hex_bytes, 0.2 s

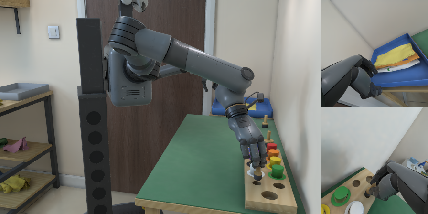R 271 368 765, 23 97 -5, 1 -5 -100, 4, tips 17 36 123, 25 59 124, 6 55 124, -14 43 57. L 289 344 1680, 16 99 4, -96 17 -22, 37, tips 17 -20 124, 26 -73 125, 6 -73 125, -15 -73 121. Base. Camera 1220, 0 26 97, 100 1 0

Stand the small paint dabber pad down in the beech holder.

7FB7FF815800800800FFF8008008008008008008008008008008008008008008008008008009DE800800800800800800800800800800800800800800800
